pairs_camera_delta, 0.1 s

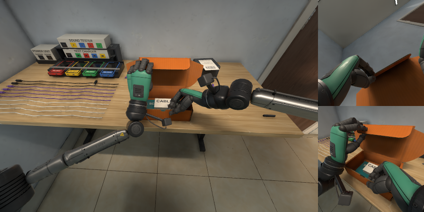R 46 19 461, -62 65 45, -22 -69 69, 0, tips 16 41 124, 19 54 125, 4 52 124, -13 49 122, -26 52 109. L -31 -142 446, 17 -75 64, -1 65 76, 0, tips 16 -39 124, 20 -52 125, 4 -53 124, -13 -52 122, -27 -51 110. Base. Head 0 31. Camera 1196, 0 -71 -71

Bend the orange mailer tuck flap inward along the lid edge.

R: position x=+1 y=+2 z=+3 rotation rx=-0.8 ry=+0.1 rz=+1.1 grip=+1 thumb thumb_x=+3 thumb_y=+23 thumb_z=-10 index index_x=+0 index_y=-12 index_z=-5 middle middle_x=+0 middle_y=-4 middle_z=-2 ring ring_x=+0 ring_y=+1 ring_z=+0 little little_x=-2 little_y=-1 little_z=+0 | L: position x=-1 y=+0 z=+5 rotation rx=-0.7 ry=+0.2 rz=-0.4 thumb thumb_x=+2 thumb_y=-21 thumb_z=-9 index index_x=+0 index_y=+12 index_z=-5 middle middle_x=+0 middle_y=+7 middle_z=-3 ring ring_x=+1 ring_y=+7 ring_z=-3 little little_x=+0 little_y=-1 little_z=+0
